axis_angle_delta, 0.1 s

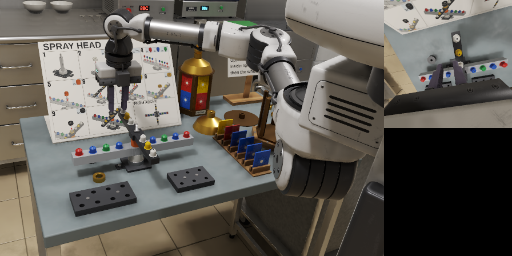R 821 -86 154, 6 -1 -100, -37 -93 -1, 25. Base. Camera 76 507 590, 56 -69 -46, -75 -66 9

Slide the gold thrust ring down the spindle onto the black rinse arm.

position: -3.1 4.1 -1.3; rotation: -0.33 -0.94 0.00 3.2; gripper: 4.6
base: 0.0 0.0 0.0
